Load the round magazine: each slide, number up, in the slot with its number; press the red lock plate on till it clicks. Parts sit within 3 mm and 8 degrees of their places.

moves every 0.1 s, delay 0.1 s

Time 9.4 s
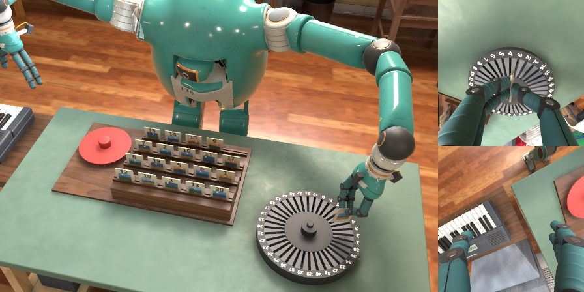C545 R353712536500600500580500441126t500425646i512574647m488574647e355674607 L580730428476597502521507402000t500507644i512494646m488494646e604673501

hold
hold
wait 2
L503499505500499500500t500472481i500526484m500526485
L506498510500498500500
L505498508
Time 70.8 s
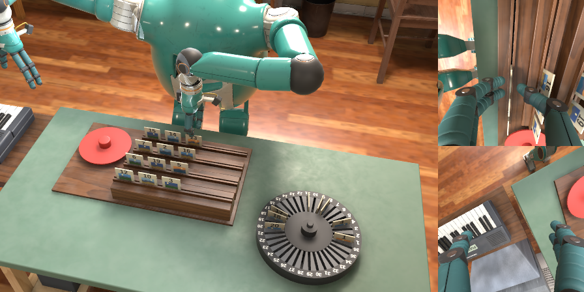C545 R353712536500600501580500441126t500425646i512574647m488574647e355674607 L483738505500600499478499402019t500518645i512482646m488483646e551669478

hold
hold
L501508500t500495500i500504500m500504500
L501515500500501500500
L500516500t500495500i500504500
L500512500t500495500i500504500m500504500
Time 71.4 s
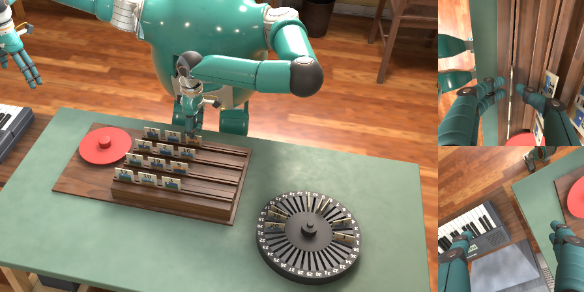C545 R353712536500600500580500441126t500425646i512574647m488574647e355674607 L483741505500600500477500403014t500515646i512485646m488485646e552672478

L500508500t500495500i500504500m500504500
Lt500495500i500504500
Lt500495500i500504500m500504500
L500498500t500495500i500504500m500504500
L501488499t500499500i500505500m500504500
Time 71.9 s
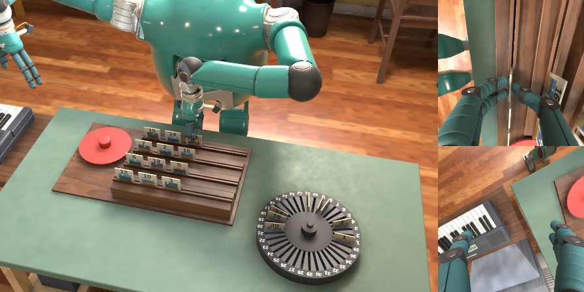C545 R353712536500600500580500441126t500425646i512574647m488574647e355674607 L483744505500600500477500403002t500509646i512490646m488490646e551674477

L504478496500502500500t500494497i500504498m500504498
L516472486500507501500t500481489i500514493m500513493
L530472474501513502500t500470480i500521488m500521488
L542478463503518503500t500469478i500524486m500523487
L549486457504522503500m500523487
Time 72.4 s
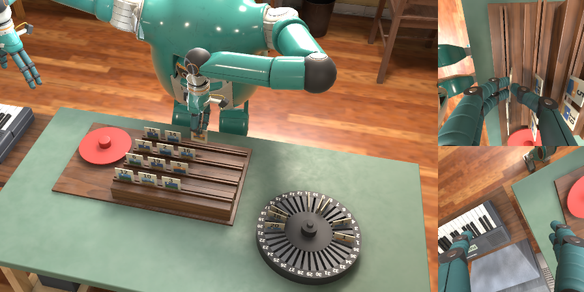C545 R353712536500600500580500441126t500425646i512574647m488574647e355674607 L492732497498600501464500407000t500506645i512492646m488492646e570669481

L551492455503523503500e559504523
L551496455503523503500t500471480m500524487e549504524
L551498456504523502500e539506522
L552500456504524502500e529507517
L551501455504524502500e520506513
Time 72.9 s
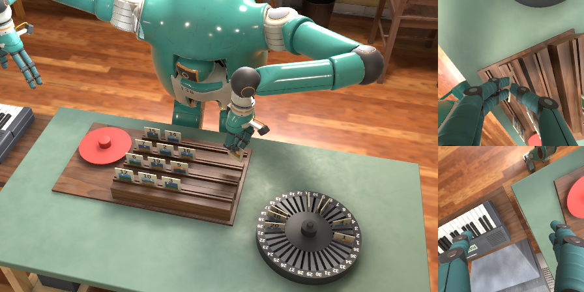C545 R353712536500600500580500441126t500425646i512574647m488574647e355675607 L519729474494599511429503429000t500505644i512492646m488492645e595672493

L551501455504524501500
L551501456504524500500
L549500457504523500500
L541501463503519500500
L532502471502515499500
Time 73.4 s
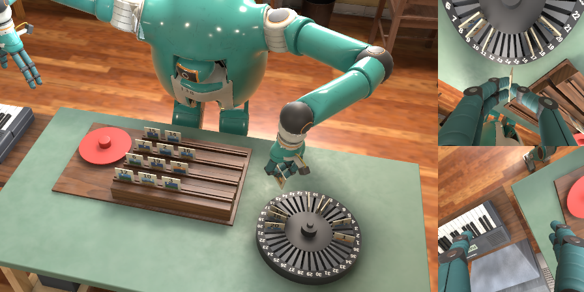C545 R353712536500600500580500440126t500425646i512574647m488574647e355675607 L544729453497598520408506462000t500505644i512492646m488492645e597675495

L520504482501511499500
L510504491500506499500
L503503496
L500501499500501499500
hold
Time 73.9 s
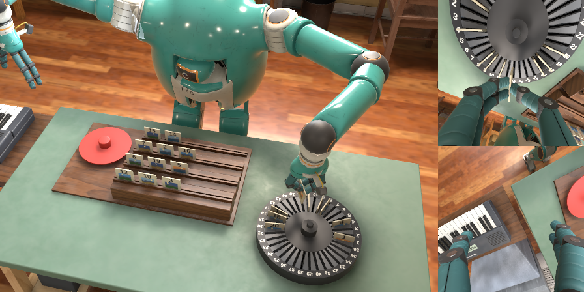C545 R353712536500600500580500441126t500425646i512574647m488574647e355675607 L555730444501597523403507477000t500505644i512492646m488492645e595677493

hold
hold
hold
hold
L499509500500499502500
L498518500500498503500
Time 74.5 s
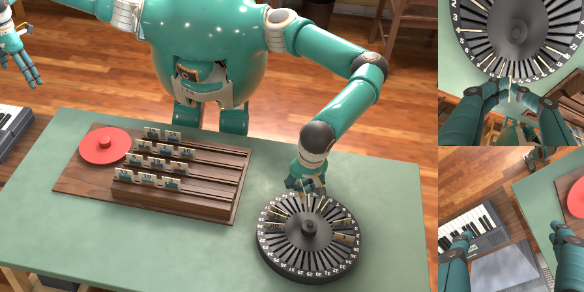C545 R353712536500600500580500441126t500425646i512574647m488574647e355675607 L554730444502597523403507478000t500505644i512492646m488492645e595677492

L499519500
L499514500
L500510499498500500500
L501507498497500499500
L500506501493500498500
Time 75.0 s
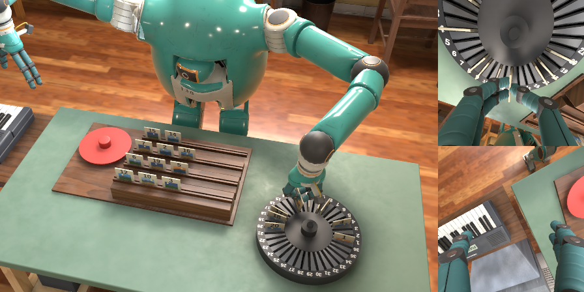C545 R353712535500600500580500441126t500425646i512574647m488574647e355675607 L554738444499598521403505476000t500505644i512492646m488492645e596680493

L498508505489500497500
L498510507487500497500e515495513
L499512507488500498500e513496512
L499509504492500499500e508497508
L499505501e503499503
